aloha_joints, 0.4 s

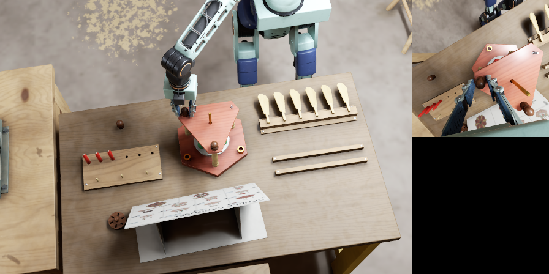R joints 40 38 -10 76 7 67 144, 439 -416 187, 1 0 -100, 24 97 0, 34. Torso joints 394. Base. Camera 1282 -407 1747, -43 3 -90, 15 99 -4
[0.691, 0.662, -0.169, 1.319, 0.118, 1.165, 2.508, 0.25, 0.394, 0.000, 0.000, 0.000]

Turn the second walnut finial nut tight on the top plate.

[0.775, 0.659, -0.033, 1.319, 0.021, 1.162, 1.845, 0.25, 0.394, 0.000, 0.000, 0.000]
